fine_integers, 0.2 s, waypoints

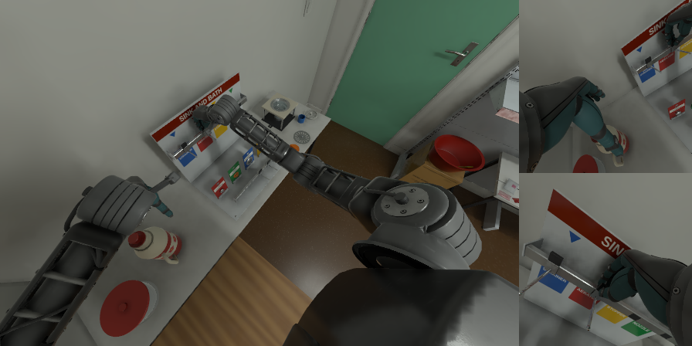R 702 -315 315, 23 0 -97, 97 0 23, 3, tips 15 41 124, 25 59 126, 7 59 126, -10 43 56. L 522 -1 422, 0 0 -100, -100 0 0, 96, tips 15 12 123, 21 -106 124, 4 -106 125, -13 -107 122. Camera 200 -51 872, 29 -37 -88, -79 -61 0
70212,-31463,31514,20945,21000,2405,311,1502,4064,12435,2453,5872,12630,667,5877,12588,-1026,4296,5565,52201,-118,42152,22214,-22208,-1,9600,1509,1200,12309,2108,-10570,12422,398,-10624,12529,-1252,-10686,12156

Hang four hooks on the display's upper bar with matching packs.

70027,-31529,31967,20778,20838,2629,1055,1506,3426,12426,2449,6275,12573,664,6289,12485,-1025,4181,5666,52178,-122,42153,22211,-22208,1,9600,1509,1200,12309,2108,-10570,12422,398,-10624,12529,-1252,-10686,12156
